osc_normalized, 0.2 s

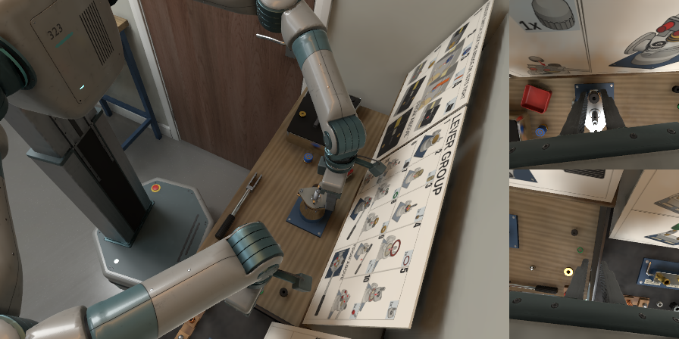R 610 -329 166, 0 0 -100, -20 -98 0, 24. L 738 -28 120, 10 -2 -99, -10 -100 1, 28. Base. Camera 661 -497 903, -16 54 -83, 96 29 0

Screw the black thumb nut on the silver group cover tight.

[0.000, 0.000, 0.000, 0.000, 0.000, 0.000, 0.62, 0.000, 0.004, 0.003, -0.042, 0.008, 0.573, 0.57, 0.000, 0.000, 0.000]
